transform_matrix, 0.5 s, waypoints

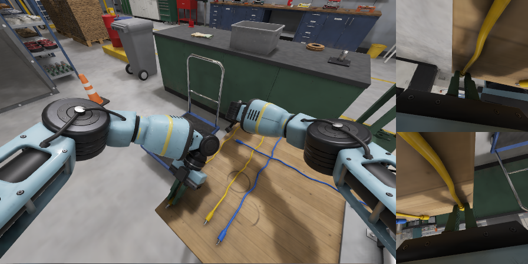R 766 -252 7, 59 -49 -65, 64 77 -1, 13. L 367 79 10, -59 49 -65, -63 -77 -1, 13. Base. Head 0 46. Camera 198 0 493, 69 0 -72, 0 -100 0
right matrix: -0.503 0.636 0.586 0.766 0.408 0.772 -0.488 -0.252 -0.762 -0.006 -0.648 0.007; gripper: 0.013
left matrix: 0.503 -0.635 -0.586 0.367 -0.405 -0.773 0.489 0.079 -0.763 -0.009 -0.646 0.010; gripper: 0.013
base: 0.000 0.000 0.000
head: 0.000 0.804

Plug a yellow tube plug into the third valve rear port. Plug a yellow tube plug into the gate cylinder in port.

right matrix: -0.524 0.654 0.545 0.757 0.452 0.756 -0.473 -0.253 -0.721 -0.002 -0.693 0.051; gripper: 0.000
left matrix: 0.548 -0.621 -0.560 0.368 -0.428 -0.783 0.450 0.074 -0.718 -0.007 -0.696 0.047; gripper: 0.000
